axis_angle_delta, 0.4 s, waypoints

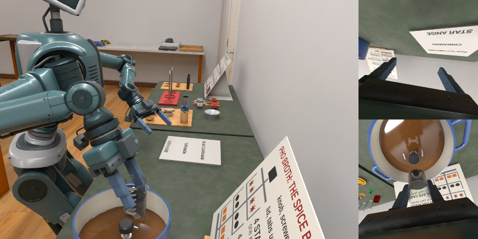R 178 -565 197, 36 -30 -88, 61 79 -2, 45. L 366 -51 116, 48 -72 -50, 83 56 1, 108. Base. Camera 100 -1020 531, 32 88 -36, 95 -32 4

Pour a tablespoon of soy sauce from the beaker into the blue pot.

right position: -0.3 0.3 -0.6; rotation: 0.64 0.77 0.00 10.3; gripper: 3.8
left position: -0.1 -0.1 0.1
base: 0.0 0.0 0.0
